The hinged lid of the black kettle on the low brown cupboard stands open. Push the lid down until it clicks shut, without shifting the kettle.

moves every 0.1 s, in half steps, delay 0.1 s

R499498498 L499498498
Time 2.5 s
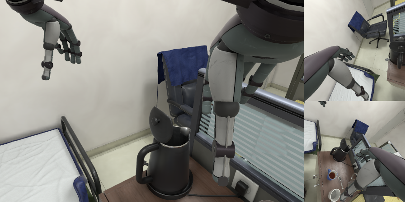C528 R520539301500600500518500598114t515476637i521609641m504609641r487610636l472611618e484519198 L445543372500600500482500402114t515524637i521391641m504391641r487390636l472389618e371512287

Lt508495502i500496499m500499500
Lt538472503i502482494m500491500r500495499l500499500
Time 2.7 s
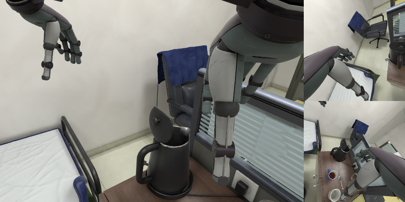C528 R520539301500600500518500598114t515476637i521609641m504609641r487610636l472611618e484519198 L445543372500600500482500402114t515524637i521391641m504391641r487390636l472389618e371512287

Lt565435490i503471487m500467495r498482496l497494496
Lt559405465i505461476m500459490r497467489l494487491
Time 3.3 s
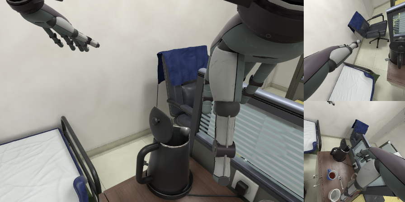C528 R520539301500600500518500598114t515476637i521609641m504609641r487610636l472611618e484519198 L445543372500600500482500402035t573389586i526346616m504333620r482344616l461368602e371512287

Lt493503506i502510509m500537522r500512510l499501501
Lt490512514i503517515m501606514r504573526l502531516
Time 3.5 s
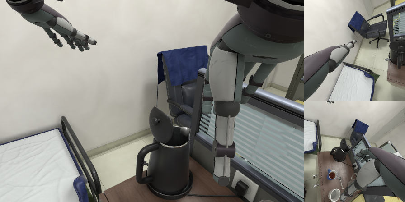C528 R520539301500600500518500598114t515476637i521609641m504609641r487610636l472611618e484519198 L445543372500600500482500402029t565385585i527344615m504337623r482342614l460371604e371512287

Lt483520517i502530521m502626459r509622490l512583505
Lt474518513i501526516m501583425r508603436l518595461
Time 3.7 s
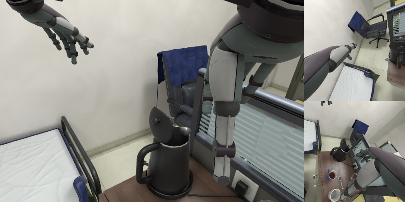C528 R520539301500600500518500598114t515476637i521609641m504609641r487610636l472611618e484519198 L445543372500600500482500402000t558393597i529358626m504418642r484395639l462393618e371512287

Lt480513505m501523441r505545425l513557437
Lt489506501i500508503l506512453
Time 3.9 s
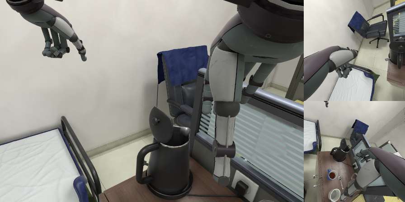C528 R520539301500600500518500598114t515476637i521609641m504609641r487610636l472611618e484519198 L445543372500600500482500402000t539406605i529377638m505470579r491472584l476469587e371512287

Lt499502500m500499494
Lt501503501l501499495
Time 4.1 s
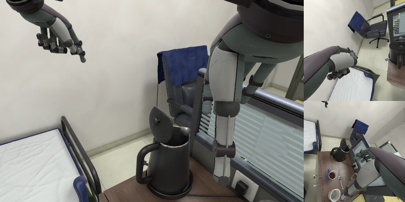C528 R520539301500600500518500598114t515476637i521609641m504609641r487610636l472611618e484519198 L445543372500600500482500402000t534409605i529381640m506469569r491471562l478470559e371512287

L502510492500504500500
L509526484500512500500t499502500
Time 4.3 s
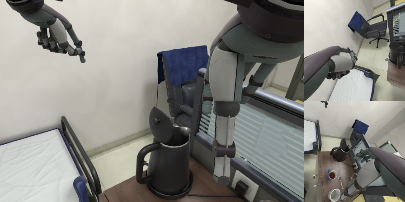C528 R520539301500600500518500598114t515476637i521609641m504609641r487610636l472611618e484519198 L445543372500600500482500402000t535410605i529382640m505468568r491471561l479470557e371512287

L520546472502522499500
L532564461502530499500
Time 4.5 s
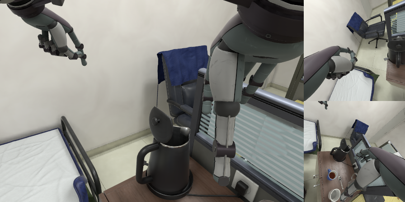C528 R520539301500600500518500598114t515476637i521609641m504609641r487610636l472611618e484519198 L446545371500600500478500402000t535412605i529382640m505468567r491471561l479470556e370512287

L540576456502536499500
L547580456502540499500
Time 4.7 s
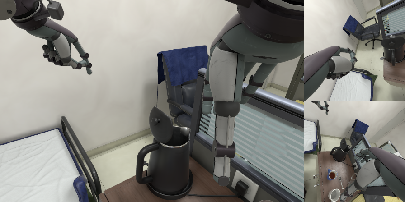C528 R520539301500600500518500598114t515476637i521609641m504609641r487610636l472611618e484519198 L449551367500600501469500405000t534411605i529382640m505468567r491471561l479470556e368512285

L549582459501540497500
L554582463501540497500
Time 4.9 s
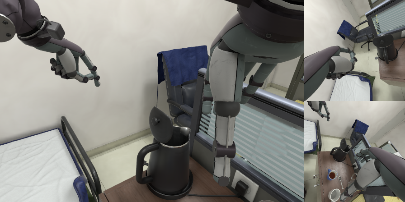C528 R520538301500600500518500598114t515476637i521609641m504609641r487610636l472611618e484519198 L454558364500600501457501410000t534411605i529382640m505468567r491471561l479470556e367511284

L559580469501540497500
L566576476503540498500
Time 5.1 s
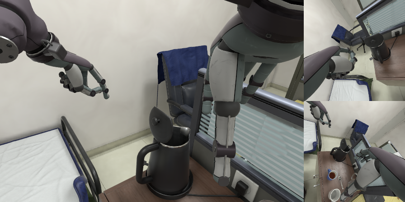C528 R520538301500600500518500598114t515476637i521609641m504609641r487610636l472611618e484519198 L459566361501600501447501415000t534411605i529382640m505468567r491471561l479470556e366511284

L570570486503538498500
L573562496502536499500
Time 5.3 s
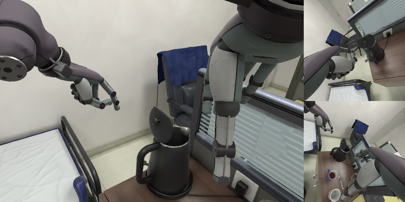C528 R520539301500600500518500598114t515476637i521609641m504609641r487610636l472611618e484519198 L465572359501600502437502422000t534411605i529382640m505468567r491471561l479470556e368512286

L567548505501530497500
L556532510501524497500
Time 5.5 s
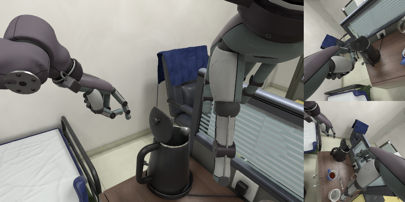C528 R520539301500600500518500598114t515476637i521609641m504609641r487610636l472611618e484519198 L471578359501600502429502430000t534411605i529382640m505468567r491471561l479470556e371513290

L536516510501516497500
R496498498 L518506505
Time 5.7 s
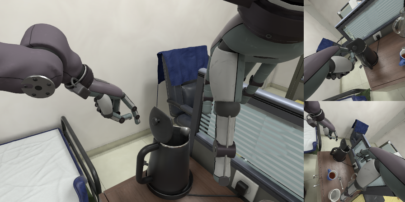C528 R520539301500600500518500598114t515476637i521609641m504609641r487610636l472611618e484519198 L476581360502600502424503435000t534411605i529382640m505468567r491471561l479470556e375515293

hold
hold
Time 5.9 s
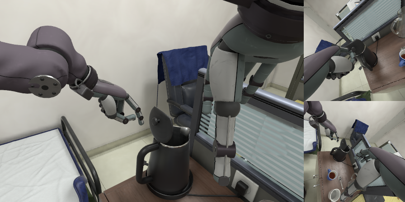C528 R520539301500600500518500598114t515476637i521609641m504609641r487610636l472611618e484519198 L478581360503600502423503436000t534411605i529382640m505468567r491471561l479470556e376516295

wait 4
L494496499
hold
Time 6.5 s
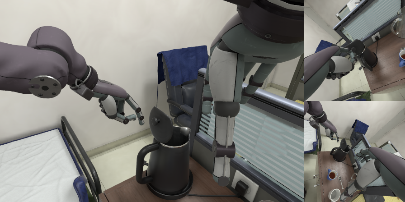C528 R520539301500600500518500598114t515476637i521609641m504609641r487610636l472611618e484519198 L478581360503600502423503436000t534411605i529382640m505468567r491471561l479470556e376516295

hold
hold
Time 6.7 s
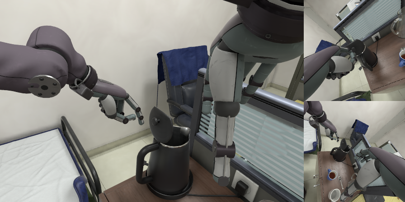C528 R520539301500600500518500598114t515476637i521609641m504609641r487610636l472611618e484519198 L478581360503600502423504436000t534411605i529382640m505468567r491471561l479470556e376515295

L500500500
L511504509
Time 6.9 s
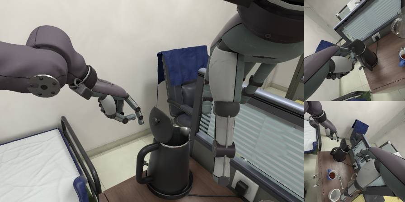C528 R520539301500600500518500598114t515476637i521609641m504609641r487610636l472611618e484519198 L477581360503600502423503436000t534411605i529382640m505468567r491471561l479470556e376515295

L525510519
L536514528
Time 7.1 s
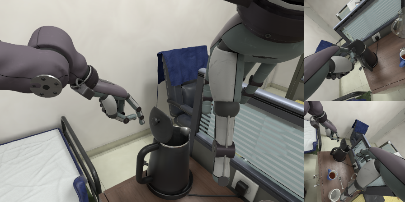C528 R520538301500600500518500598114t515476637i521609641m504609641r487610636l472611618e484519198 L479581361503600502423503436000t534411605i529382640m505468567r491471561l479470556e376516296

L543512531
L547506533
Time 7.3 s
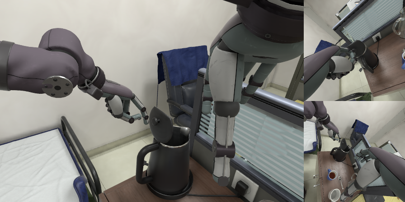C528 R520539301500600500518500598114t515476637i521609641m504609641r487610636l472611618e484519198 L482583364503600502423503436000t534411605i529382640m505468567r491471561l479470556e380517298

L550500534
L555500538
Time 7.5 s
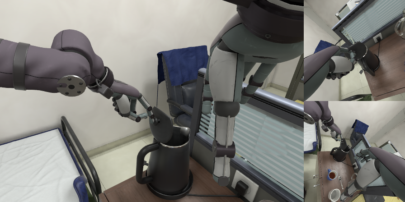C528 R520539301500600500518500598114t515476637i521609641m504609641r487610636l472611618e484519198 L486583367503600502423503436000t534411605i529382640m505468567r491471561l479470556e384519301

L563508542
L565522545
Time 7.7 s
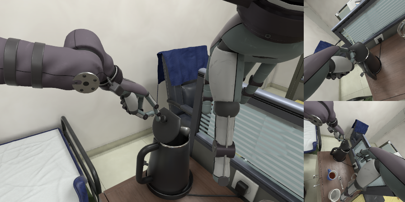C528 R520539301500600500518500598114t515476637i521609641m504609641r487610636l472611618e484519198 L491583370503600502423503436000t534411605i529382640m505468567r491471561l479470556e388522304

L564536544
L554546536
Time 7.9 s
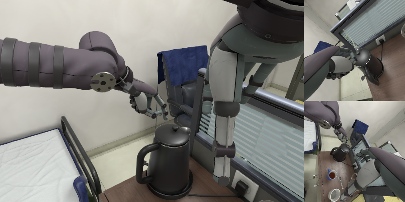C528 R520539301500600500518500598114t515476637i521609641m504609641r487610636l472611618e484519198 L498586374503600502423503436000t534411605i529382640m505468567r491471561l479470556e394526308

L542550527
L526548516
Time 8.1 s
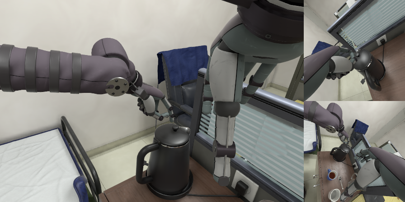C528 R520539301500600500518500598114t515476637i521609641m504609641r487610636l472611618e484519198 L502590378502600501423503436000t534411605i529382640m505468567r491471561l479470556e400530311

R496498498 L510546508
L497540499
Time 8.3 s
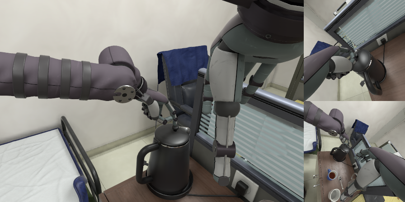C528 R520539301500600500518500598114t515476637i521609641m504609641r487610636l472611618e484519198 L505595379502600502423503436000t534411605i529382640m505468567r491471561l479470556e403533312

L490540492
L486544490
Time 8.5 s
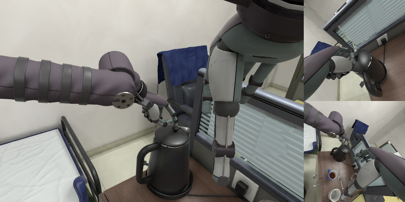C528 R520538301500600500518500598114t515476637i521609641m504609641r487610636l472611618e484519198 L505596379504600503423505437000t534411605i530380639m505468567r491471561l479470556e404533313

L486548490
L490546492i500504502
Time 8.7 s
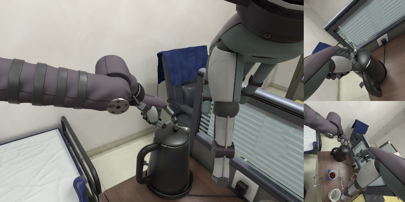C528 R520538301500600500518500598114t515476637i521609641m504609641r487610636l472611618e484519198 L504598379507600504423508437000t534411605i530377637m505468567r491471561l479470556e402532312

Li500505503
Li500508504
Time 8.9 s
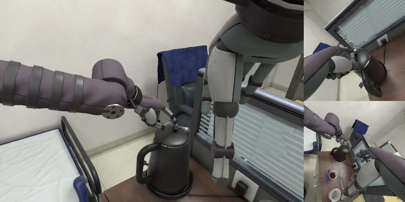C528 R520538300500600500518500598114t515476637i521609641m504609641r487610636l472611618e484519198 L504599378509599505423510437000t534411605i530373636m505468567r491471561l479470556e401531311

Li500510505
Li500511505
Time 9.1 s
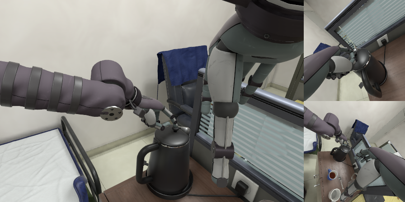C528 R520538300500600500518500598114t515476637i521609641m504609641r487610636l472611618e484519198 L504599378510599506423511437000t534411605i530373636m505468567r491471561l479470556e401530310

L499528498i500512506
L506504505i500514506e522528521
L512474511i499515506e527532522
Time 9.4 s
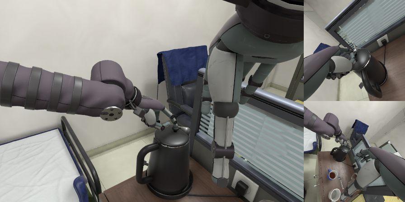C528 R520538300500600500518500598114t515476637i521609641m504609641r487610636l472611618e484519198 L504599378510599506423511437000t534411605i530373636m505468567r491471561l479470556e401530310

L502440503i499518507e516518513
L483410485i499514505e497494495
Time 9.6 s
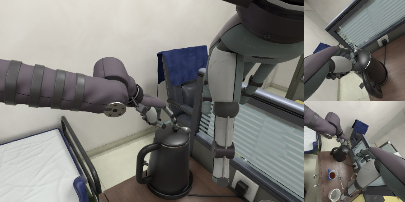C528 R520539301500600500518500598114t515476637i521609641m504609641r487610636l472611618e484519198 L505597379508600505423509437000t534411605i530380640m505468567r491471561l479470556e402532312

L456394464497500507500i500504501e466464475
L438400448i500493497e442448462
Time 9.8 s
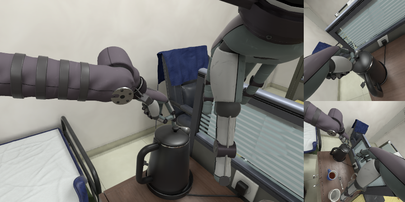C528 R521539301500600500518500598114t515476637i521609641m504609641r487610636l472611618e484519198 L505591379504600503423505436000t534412605i529392644m505468567r491471561l479470556e402532312

L424420438i500491497e425440454
L420438436i500493497
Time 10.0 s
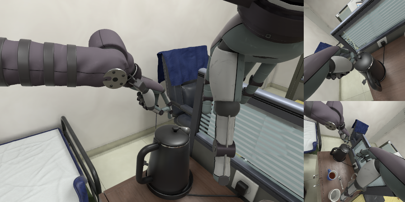C528 R520539301500600500518500598114t515476637i521609641m504609641r487610636l472611618e484519198 L500582375503600503423504436000t534412605i529390643m505468567r491471561l479470556e397528309

L428454440
L443468452
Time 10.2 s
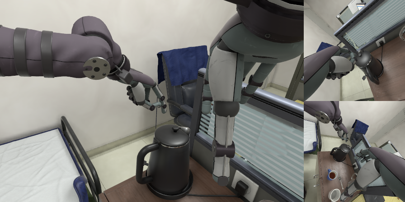C528 R520538301500600500518500598114t515476637i521609641m504609641r487610636l472611618e484519198 L493576370503600503423504436000t534412605i529384641m505468567r491471561l479470556e390523304

L462482470i500499500
hold
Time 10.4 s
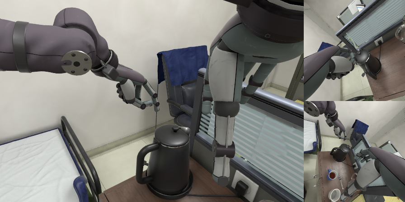C528 R520539301500600500518500598114t515476637i521609641m504609641r487610636l472611618e484519198 L488573365503600503423504437000t534412605i529383640m505468567r491471561l479470556e385519301

hold
hold
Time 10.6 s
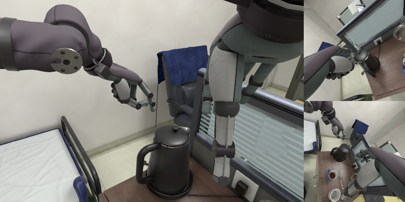C528 R520539301500600500518500598114t515476637i521609641m504609641r487610636l472611618e484519198 L485572363503600503423504436000t534412605i529382640m505468567r491471561l479470556e383518299

hold
hold
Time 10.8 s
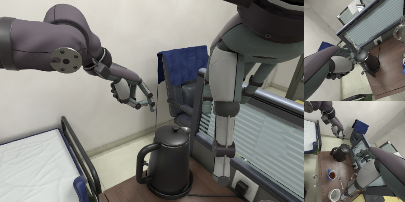C528 R520539301500600500518500598114t515476637i521609641m504609641r487610636l472611618e484519198 L485572363503600502423503436000t534412605i529382640m505468567r491471561l479470556e383518299

hold
hold
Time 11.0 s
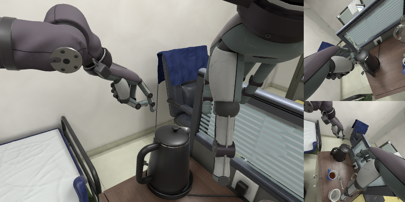C528 R520539301500600500518500598114t515476637i521609641m504609641r487610636l472611618e484519198 L485572363502600502423503436000t534412605i529382640m505468567r491471561l479470556e383518299

hold
hold
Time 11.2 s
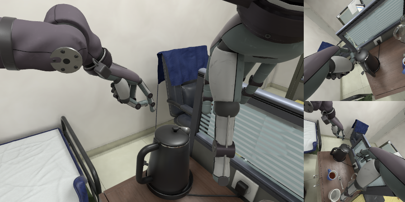C528 R520539301500600500518500598114t515476637i521609641m504609641r487610636l472611618e484519198 L485572363502600502423503436000t534412605i529382640m505468567r491471561l479470556e383518299

hold
hold
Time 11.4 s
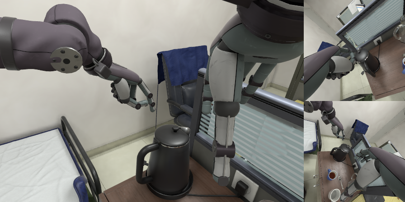C528 R520539301500600500518500598114t515476637i521609641m504609641r487610636l472611618e484519198 L485572363502600502423503436000t534412605i529382640m505468567r491471561l479470556e383518299

done
